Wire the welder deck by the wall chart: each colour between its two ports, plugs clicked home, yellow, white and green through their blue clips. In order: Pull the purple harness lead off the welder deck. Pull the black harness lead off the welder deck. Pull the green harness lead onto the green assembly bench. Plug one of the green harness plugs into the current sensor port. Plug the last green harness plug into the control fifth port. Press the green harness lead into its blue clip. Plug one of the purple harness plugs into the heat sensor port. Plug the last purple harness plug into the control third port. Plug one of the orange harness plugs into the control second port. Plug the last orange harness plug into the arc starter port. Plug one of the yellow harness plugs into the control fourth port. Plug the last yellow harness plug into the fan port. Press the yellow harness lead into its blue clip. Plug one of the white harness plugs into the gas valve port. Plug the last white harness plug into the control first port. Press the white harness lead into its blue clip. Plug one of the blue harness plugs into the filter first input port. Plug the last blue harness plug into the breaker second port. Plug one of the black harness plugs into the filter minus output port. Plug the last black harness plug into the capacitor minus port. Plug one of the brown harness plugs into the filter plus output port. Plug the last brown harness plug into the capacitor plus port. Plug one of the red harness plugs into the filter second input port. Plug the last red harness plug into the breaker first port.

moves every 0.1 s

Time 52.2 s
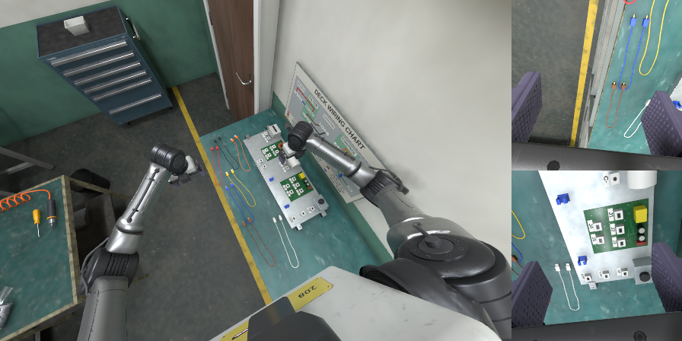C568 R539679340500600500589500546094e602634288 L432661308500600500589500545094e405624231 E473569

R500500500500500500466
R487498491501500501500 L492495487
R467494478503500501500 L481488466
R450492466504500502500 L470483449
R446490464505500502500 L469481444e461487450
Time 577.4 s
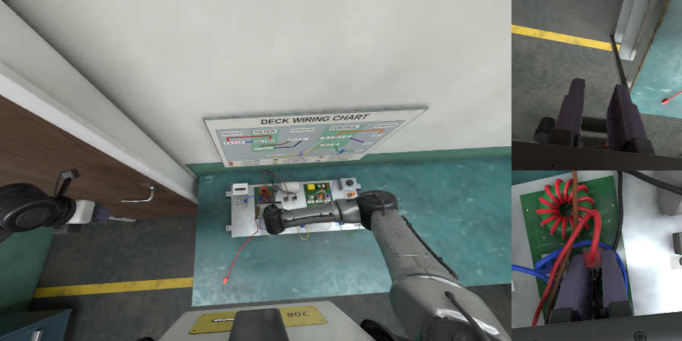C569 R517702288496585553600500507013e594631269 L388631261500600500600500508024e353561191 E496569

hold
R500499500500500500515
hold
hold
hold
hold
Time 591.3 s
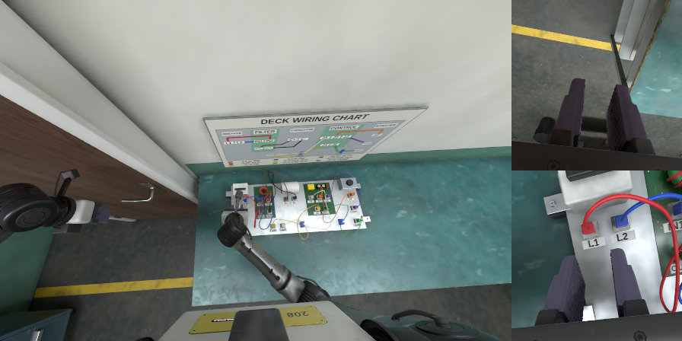C569 R483685276499585552600500501028e545657201 L388631261500600500600500508024e353561191 E496569

R525467471498518500500e497495469
R535477465496525500500e500493463
R542489462496529500500
R545497461496530501500
R547501460496529501500
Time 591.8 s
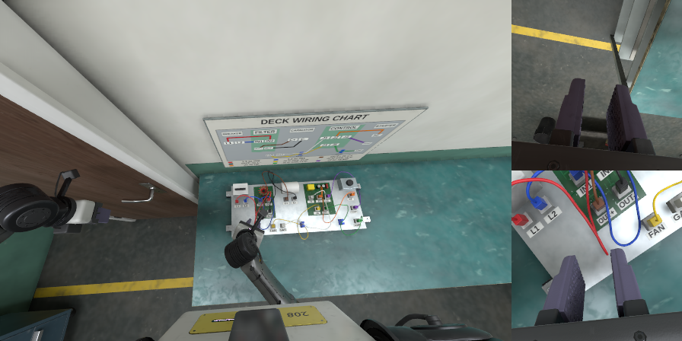C569 R502677258519589542590501457028e546653181 L388631261500600500600500508024e353561191 E496569

R547503461496527501500
R544504463497525501500e515485461
R538506468498522502500
R527508477498519502500
R516509486499515501500
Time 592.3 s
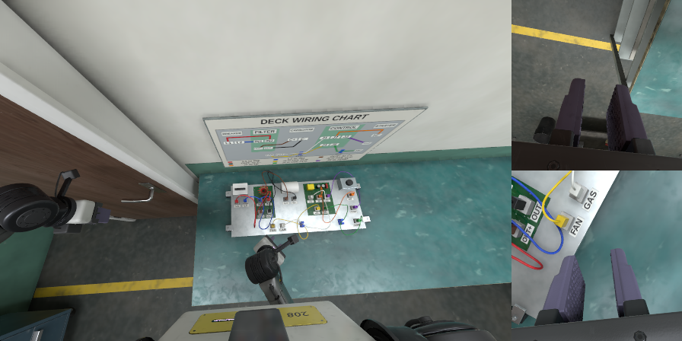C569 R521679243530591529569500428028e552646163 L388631261500600500600500508024e353561191 E496569

R506505494499509500500
hold
hold
R500500501500500500540
R500500500500500500540
R500500500500500500540
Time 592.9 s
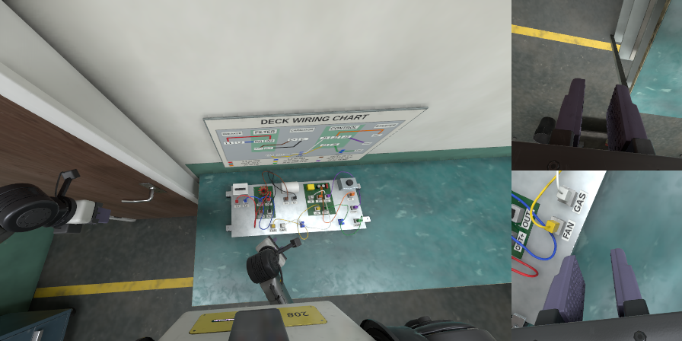C569 R523681242532591525563500422028e551645161 L388631261500600500600500508024e353561191 E496569

R500500500500500500540
R500500500500500500540
R500500500500500500537
hold
hold
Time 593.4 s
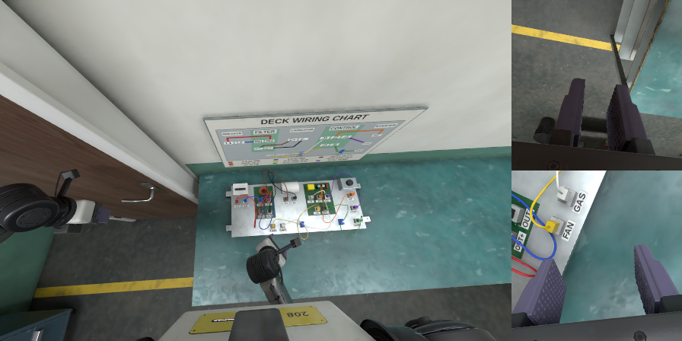C569 R522681242532591525563500422070e551645161 L388631261500600500600500508024e353561191 E496569

hold
hold
hold
hold
hold
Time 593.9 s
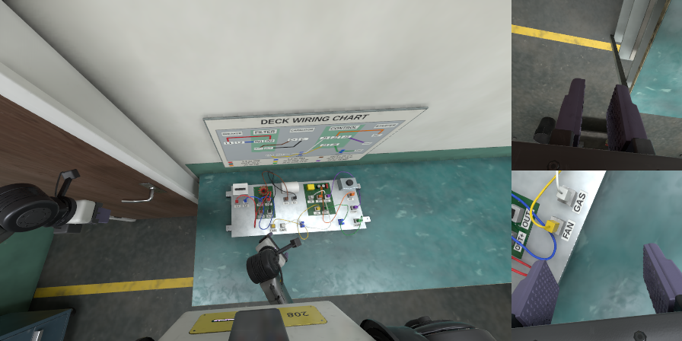C569 R522681242532591525563500422080e551645161 L388631261500600500600500508024e353561191 E496569

hold
hold
hold
hold
hold
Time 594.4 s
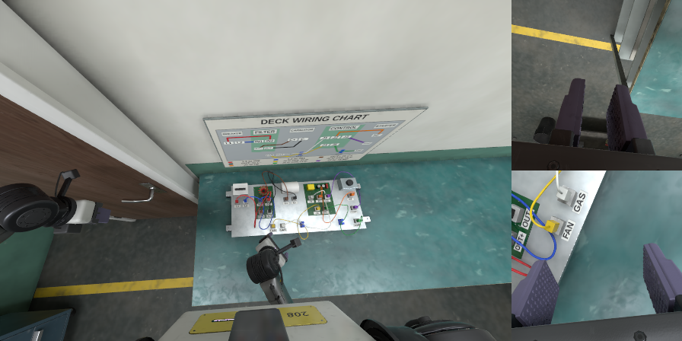C569 R522681242532591525563500422080e551645161 L388631261500600500600500508024e353561191 E496569

done
